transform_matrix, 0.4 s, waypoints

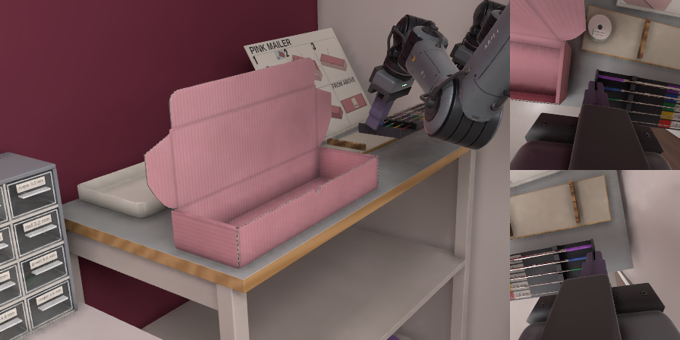R 495 -520 121, 43 -3 -90, -8 -100 0, 3. L 525 -135 121, 44 -4 -90, -8 -100 0, 3. Base. Camera -98 1099 464, 58 -75 -31, -80 -60 -5
right matrix: 0.899 -0.077 0.431 0.495 -0.069 -0.997 -0.035 -0.520 0.432 0.002 -0.902 0.121; gripper: 0.003
left matrix: 0.897 -0.076 0.436 0.525 -0.067 -0.997 -0.036 -0.135 0.437 0.003 -0.899 0.121; gripper: 0.003
base: 0.000 0.000 0.000

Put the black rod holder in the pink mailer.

right matrix: 0.898 -0.080 0.432 0.495 -0.071 -0.997 -0.038 -0.520 0.433 0.003 -0.901 0.122; gripper: 0.000
left matrix: 0.896 -0.079 0.437 0.525 -0.069 -0.997 -0.038 -0.135 0.438 0.004 -0.899 0.122; gripper: 0.000
base: 0.000 0.006 0.003
